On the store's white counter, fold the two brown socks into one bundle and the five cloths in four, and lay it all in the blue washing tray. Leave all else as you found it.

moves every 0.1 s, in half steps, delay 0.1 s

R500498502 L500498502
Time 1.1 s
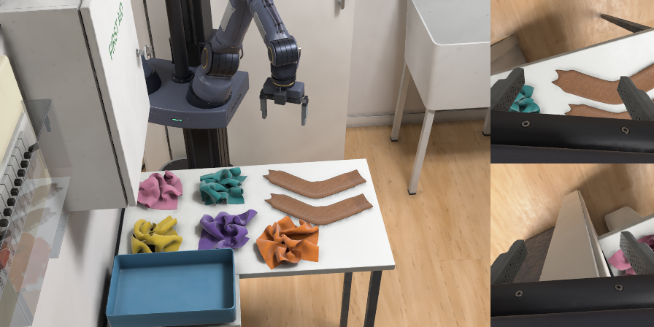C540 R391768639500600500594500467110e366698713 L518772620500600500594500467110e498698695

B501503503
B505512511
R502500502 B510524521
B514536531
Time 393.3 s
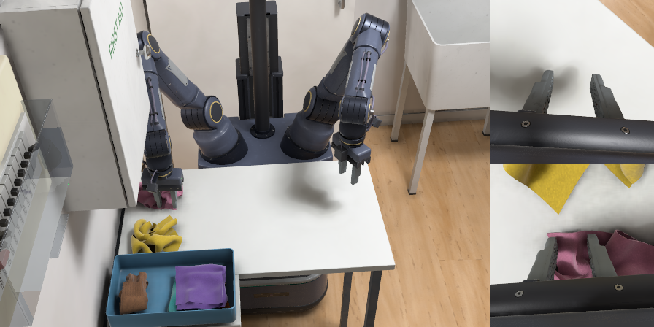C540 R430811574500600499400500507034e416721645 L561789573499600499552500415043e582718648

hold
hold
hold
R500502502502500500495
hold
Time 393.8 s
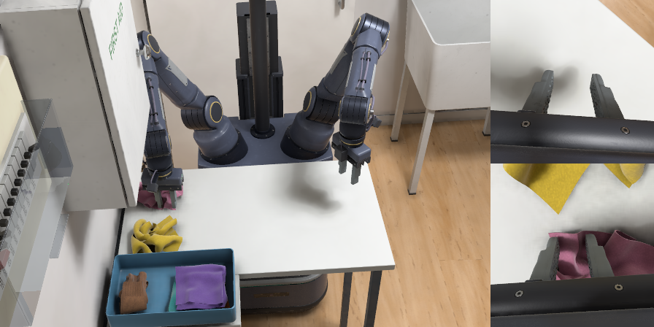C540 R430811574500600499400500507030e416721645 L561789573499600499552500415043e582718648

hold
hold
R500502502500500500496
hold
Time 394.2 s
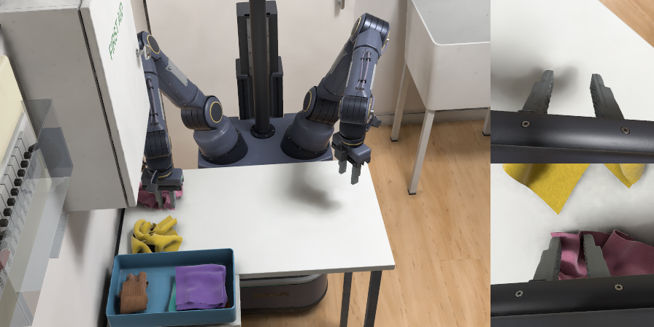C540 R430811574500600500400500507025e416721644 L561789573499600499552500415043e582718648

hold
hold
R500502502500500498496
hold
hold
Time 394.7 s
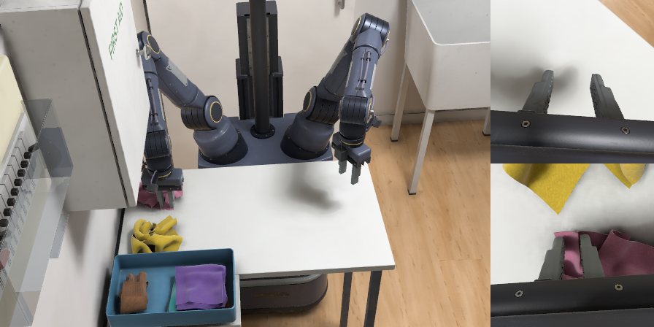C540 R430811574500600500400500507018e416721644 L561789573499600499552500415043e582718648

hold
R502502504500500500495
hold
hold
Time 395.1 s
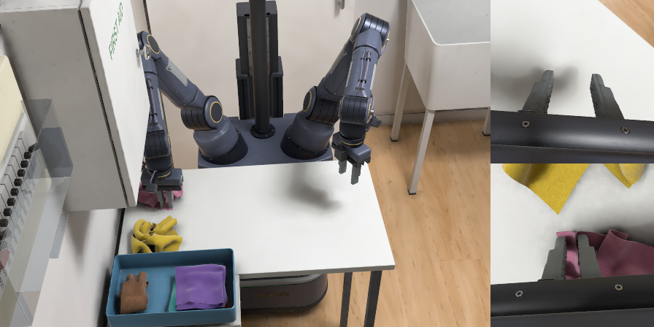C540 R430811574500600500400500507013e416721644 L561789573499600499552500415043e582718648

R500502502
R500502502500500500496
hold
hold
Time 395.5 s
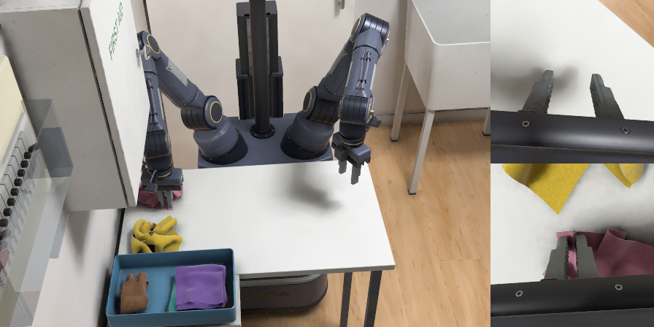C540 R430811574500600500400500507009e416721645 L561789573499600499552500415043e582718648

hold
R502504502500500500497
hold
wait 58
R508500502
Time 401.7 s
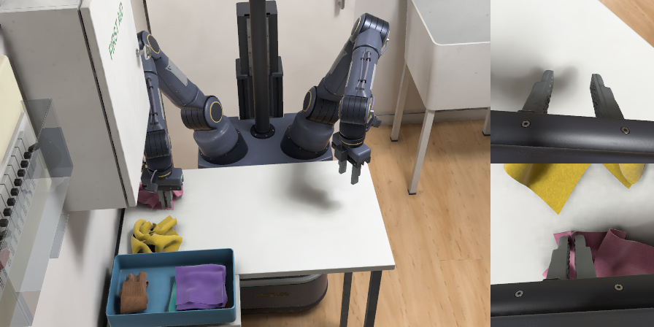C540 R430811574500600499400500507006e416721645 L561789573499600499552500415043e582718648

R516496503
R522494501500500500490
R526492499e496504494
R536494497500502500500
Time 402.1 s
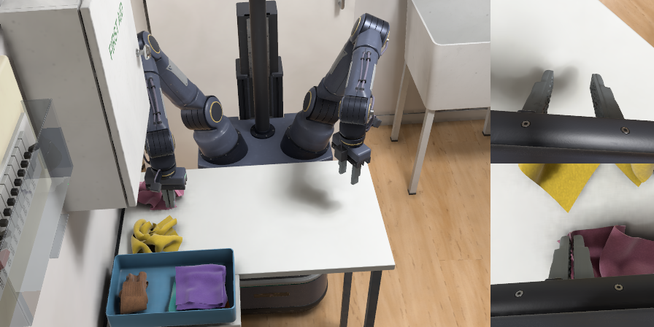C540 R434810573500600500400500507003e417721644 L561789573499600499552500415043e582718648

R546496496500504500500
R560498494500506500500
R570498492500508500500
R574498490500508500500
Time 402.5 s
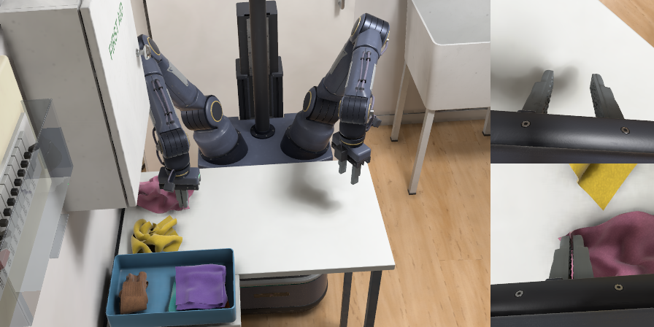C540 R444810572500600500401500510002e417722641 L561789573499600499552500415043e582718648

R576498489500510500500
R572498486500508498500
R573498484500508498500
R575498482498508500500
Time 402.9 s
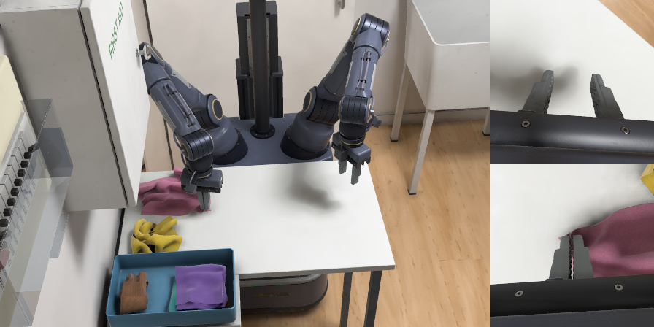C540 R460809569500600500401500516002e420724632 L561789573499600499552500415043e582718648

R579500481498506500500
R579500479500506500500
R579498477500508500500
R581498475
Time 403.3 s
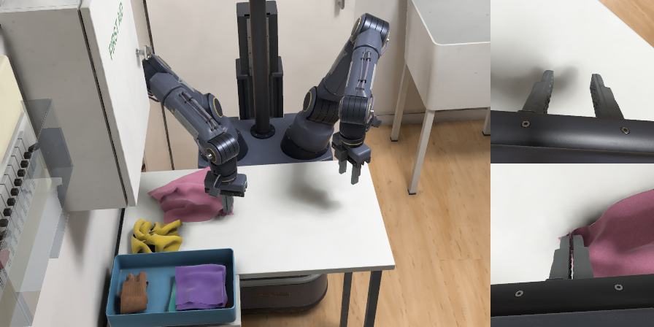C540 R477809564500600500402500521002e427727622 L561789573499600499552500415043e582718649

R579500475498506498500
R579500475498508498500
R577498475500508500500
R573498476500506500500
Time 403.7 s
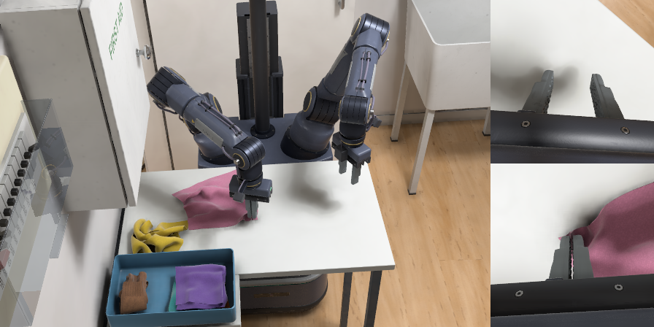C540 R495809558500600500404500526002e437731611 L561789573499600499552500415043e582718649

R567500476
R563498478498504500500
R559498480498506500500
R553498484
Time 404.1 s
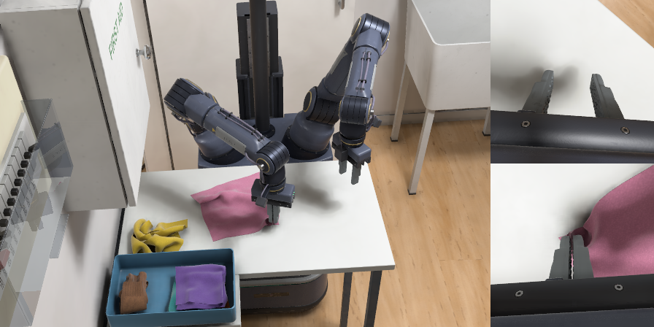C540 R509809553500600500405500530002e449736604 L561789573499600499552500415043e582718649

R542500487500504498500
R524500493
hold
hold
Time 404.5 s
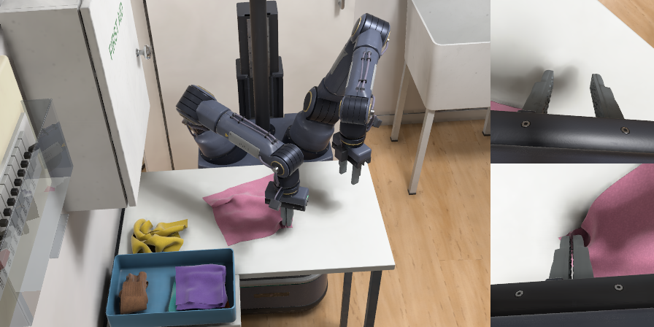C540 R517809550500600500405500532002e457740601 L561789573499600499552500415043e582718649

hold
R498498502
hold
R498498502
hold
R498498502
hold
R498498502
R500498502500500500510
R504500498500492500506
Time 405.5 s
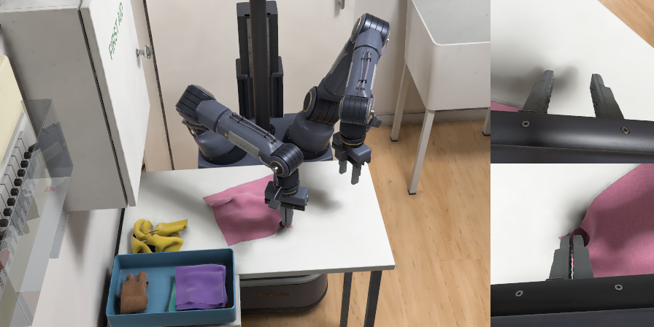C540 R517809550501600500405501532002e457740601 L561789573499600499552500415043e582718649

R510500496500486500514
R512502496500482500500
R514500496500482500524
R514500496500484500500
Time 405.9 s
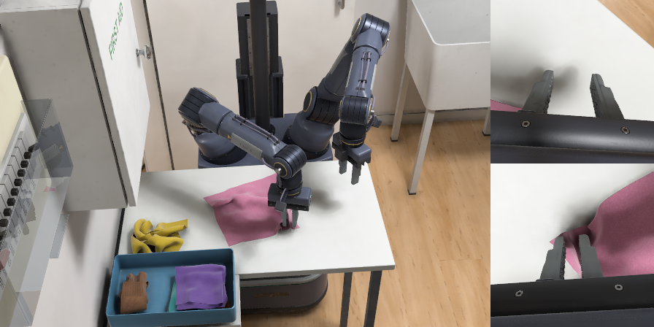C540 R519809549500600500402500522023e459741600 L561789573499600499552500415043e582718649

R512498498498486500508
R510498500498490500500
R508494500500494500500
R504484502500502500500
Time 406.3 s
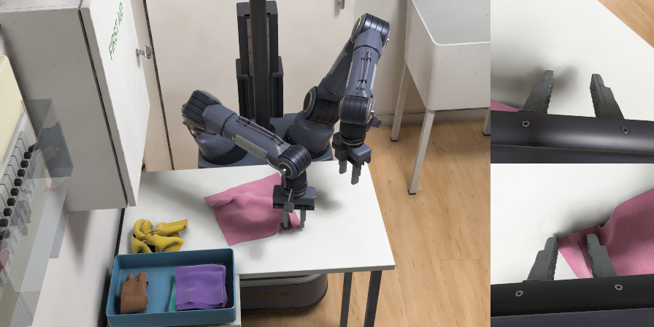C540 R522809549500600500401500513034e461743599 L561789573499600499552500415043e582718649

R500472504500510500507
R496462506500516500500
R494462506500516500500
R496474506500512500500
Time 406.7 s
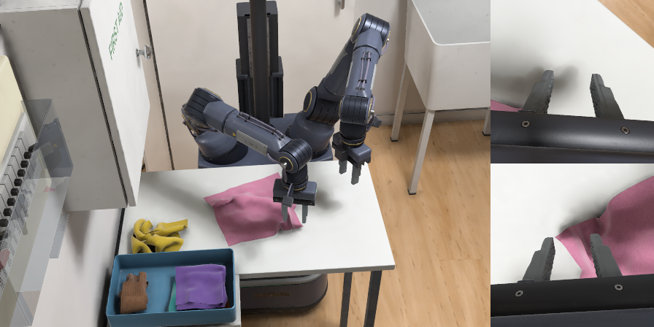C540 R522803549500600500402500520041e462742600 L561789573499600499552500415043e582718649

R498490504
hold
hold
R492498508498508500500 L494500496500506498500
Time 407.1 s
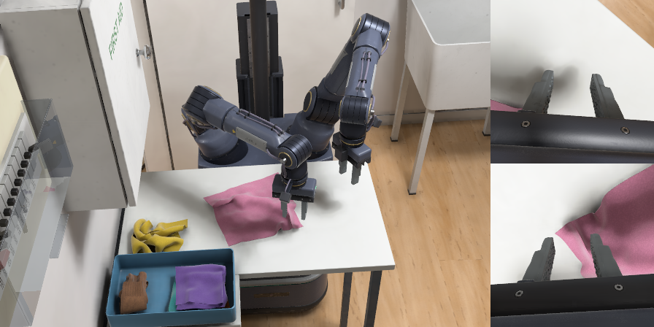C540 R522801549500600500403500524041e462741601 L561789573499600499552500415043e582718649

R485496516498518500500 L490500492500512498500
R479494519500524500500 L488500490500516500500
R479492521500526500500 L490500490500518500500
R477494521500528500500 L488500488500520500500
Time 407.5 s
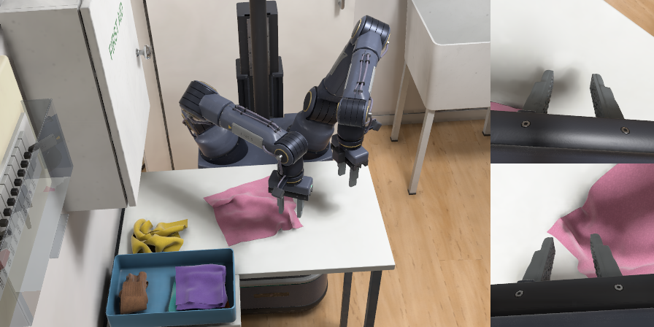C540 R519801552500600499407500537041e460738603 L560790571500600500544500410043e582718646

R475494523500530500500 L488500488500522500500
R473492525500532498500 L486500486500522500500
R473492525500532498500 L486500486498522500500
R471492525502534500500 L486500486498524500500
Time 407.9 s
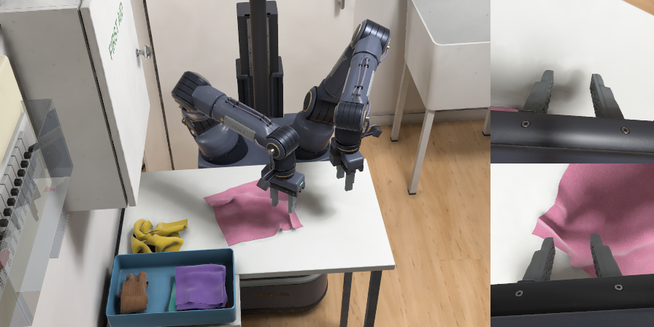C540 R514800557501600499418501557041e455733607 L557790568500600500529500404043e581719642

R473492527502536500500 L486500486500526500500
R473492527500536500500 L487502484500526500500
R471492527500536500500 L485502483500526500500
R471492527500536500500 L485500483500526500500
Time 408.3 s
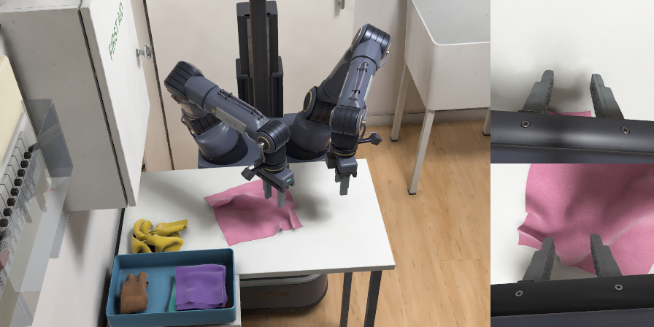C540 R508798562500600499436501576041e450729613 L555790564500600500511500401043e581721638

R473494527500536500500 L484500485498526500500e503512476
R475494527500536500500 L484502485498526500500
R477494525500536500500 L484502485500526500500
R477494523502536500500 L480500485500526500500
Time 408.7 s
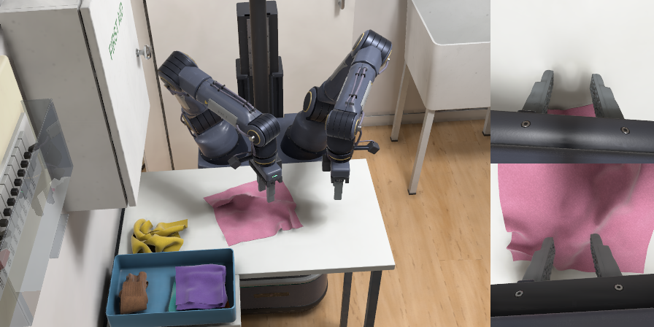C540 R502797568500600499459501591041e445724619 L552791561500600500491500400043e581723634

R477496523502536500500 L480500485498524500497
R479496523500534500500 L480502487500524500497
R483498521500532500500 L480502489500524500497
R485498520500532500500 L478502489500524500500
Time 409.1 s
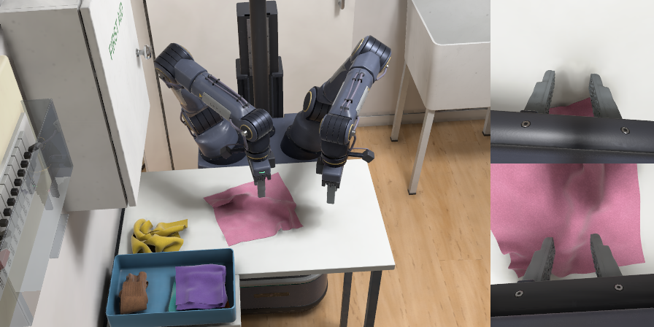C540 R498796572500600499484501599041e442721625 L547791557500600500472500404040e580725629

R485500520500532500500 L476502489498524500500
R485500520500534500500 L474504489498526500500
R485500518500534500500 L470506489500526500500
R487500518500534500500 L466506489500526500500
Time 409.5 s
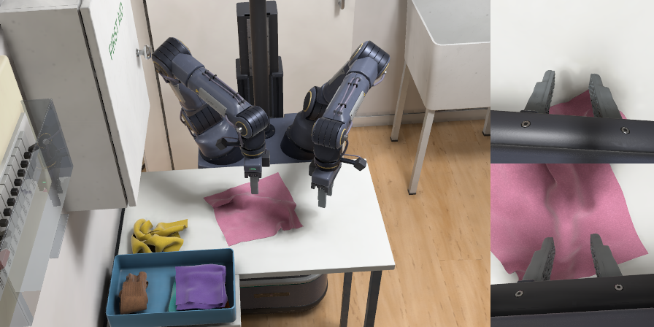C540 R495797576500600499509501600041e441719629 L542792555500600500455499411040e578727625

R487502518502534500500 L464506489500528500500
R487502518500536500500 L462506491500528500500
R487504518500536500500 L460506491498528500500
R487502518500534500500 L458506491498528500500
